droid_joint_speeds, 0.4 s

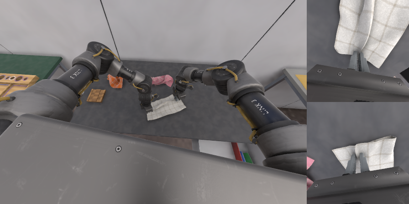R joints 79 -5 -133 53 -48 15 -147, 582 -78 815, 0 1 -100, -83 -56 0, 13. L joints 79 13 -125 97 -53 -15 117, 431 126 816, 0 -1 -100, -83 -56 0, 7. Torso joints 845. Base. Head 12 60. Camera 114 14 1524, 49 10 -87, 21 -98 0

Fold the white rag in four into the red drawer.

[-0.02, -0.06, -0.03, -0.13, 0.00, 0.08, -0.04, 0.80, 0.01, 0.01, 0.00, -0.03, 0.00, 0.03, -0.04, 0.81, -0.001, 0.000, 0.000, 0.000, 0.00, 0.00]
